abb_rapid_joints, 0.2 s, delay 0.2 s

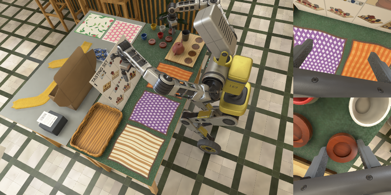R joints 112 58 -121 79 104 -81 -23, 493 -399 20, 0 0 -100, 65 -76 0, 57. L joints 131 29 -122 64 125 -98 27, 520 237 220, 0 0 -100, 0 -100 0, 110. Torso joints 237. Base. Camera 34 868 1186, 29 -44 -85, -91 -40 -10
T_ROB_R: MoveAbsJ [112.4,58.0,-120.5,79.2,103.8,-81.1,-23.3], vmax, fine, tool0;
T_ROB_R: g_MoveTo 56.7;
T_ROB_L: MoveAbsJ [130.7,29.2,-121.7,63.9,125.0,-97.8,27.2], vmax, fine, tool0;
T_ROB_L: g_MoveTo 110.0;
Set_torso [237.3];
Set_base [0.0,0.0,0.0];

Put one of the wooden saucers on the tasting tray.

T_ROB_R: MoveAbsJ [117.2,62.8,-119.3,83.1,102.7,-86.5,-23.6], vmax, fine, tool0;
T_ROB_R: g_MoveTo 51.9;
Set_base [-0.2,0.0,0.0];
